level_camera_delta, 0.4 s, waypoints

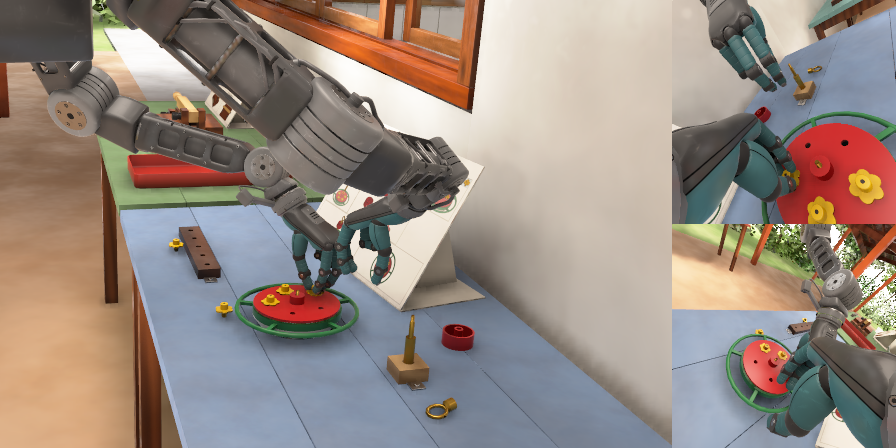R 75 504 1259, -2 100 3, -75 -3 66, 40, tips 15 19 125, 24 74 125, 7 74 125, -10 40 66. L 0 578 1369, 4 100 -2, -89 5 45, 5, tips 15 -35 124, 24 -54 125, 6 -56 125, -10 -43 56. Base. Camera 640, 2 32 95, 100 -6 0

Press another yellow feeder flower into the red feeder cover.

R500500500500500500500t500500500m500501500r500501499 L496520499500500500495t502486496i499507498m500506497r500501500 B500499500
